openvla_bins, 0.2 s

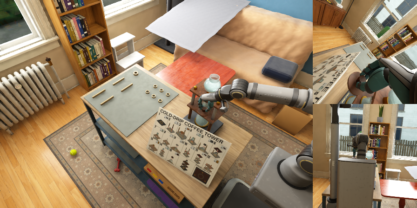R 233 22 894, 1 66 75, -78 -47 42, 15, tips 14 25 105, 18 52 106, 4 52 105. Base. Camera 1063, -1 -66 -75

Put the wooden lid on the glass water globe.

129 126 130 127 128 128 0 128 128 128 128 128 128 128 128 128 136 105 128
